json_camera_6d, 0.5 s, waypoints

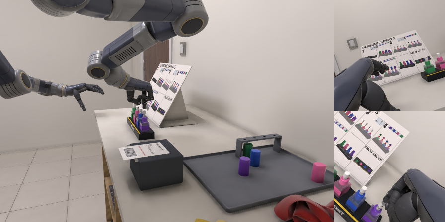R -85 -18 858, 20 85 49, 78 -44 45, 0, tips 21 44 80, 18 47 124, 6 44 74, -10 40 66, -22 39 60. L -365 -53 1129, 73 69 1, -68 72 -16, 96, tips 15 12 123, 21 -106 124, 4 -106 125, -13 -107 122, -28 -104 102. Base. Camera 1149, 1 -97 -24
{"right": {"position": [-0.085, -0.018, 0.858], "rotation": [-0.597, -0.288, 0.749, 0.777, -0.439, 0.451], "gripper": 0.000, "thumb": [0.021, 0.044, 0.080], "index": [0.018, 0.047, 0.124], "middle": [0.006, 0.044, 0.074], "ring": [-0.010, 0.040, 0.066], "little": [-0.022, 0.039, 0.060]}, "left": {"position": [-0.365, -0.053, 1.129], "rotation": [0.118, -0.112, -0.987, -0.677, 0.718, -0.162], "gripper": 0.096, "thumb": [0.015, 0.012, 0.123], "index": [0.021, -0.106, 0.124], "middle": [0.004, -0.106, 0.125], "ring": [-0.013, -0.107, 0.122], "little": [-0.028, -0.104, 0.102]}, "base": [0.000, 0.000, 0.000]}

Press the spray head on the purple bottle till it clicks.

{"right": {"position": [-0.085, -0.005, 0.860], "rotation": [-0.598, -0.284, 0.749, 0.775, -0.443, 0.450], "gripper": 0.000, "thumb": [0.022, 0.044, 0.081], "index": [0.017, 0.047, 0.125], "middle": [0.006, 0.044, 0.075], "ring": [-0.010, 0.040, 0.066], "little": [-0.022, 0.039, 0.060]}, "left": {"position": [-0.365, -0.052, 1.130], "rotation": [0.119, -0.112, -0.987, -0.678, 0.717, -0.163], "gripper": 0.096, "thumb": [0.015, 0.012, 0.123], "index": [0.021, -0.106, 0.124], "middle": [0.004, -0.106, 0.125], "ring": [-0.013, -0.107, 0.122], "little": [-0.028, -0.104, 0.102]}, "base": [0.001, 0.000, 0.001]}
